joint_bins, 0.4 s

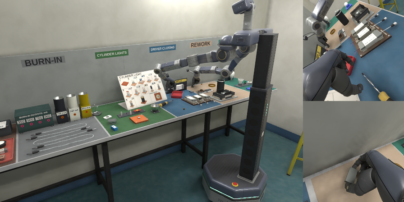R joints 16 41 -23 42 -21 -61 89, 653 -357 19, 24 7 -97, 29 -96 0, 28, tips 15 17 124, 15 75 126, 7 44 74, -10 40 66, -22 39 60. L joints -8 74 93 24 -56 -99 -130, 582 149 116, -1 -3 -100, 35 94 -3, 37, tips 15 -11 124, 15 -83 125, 7 -44 74, -10 -40 66, -21 -39 60. Torso joints 662. Base. Camera -512 1675 733, 61 -70 -36, -76 -65 -3

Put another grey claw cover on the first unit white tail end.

128 128 128 128 128 128 128 28 129 137 126 130 117 125 128 128 126 128 128 126 128 128 127 128 128 128 128 128 128 128 98 128 128 128 128 128 128 128 128 128 128 128 128 128 128 128 128 128 128 128
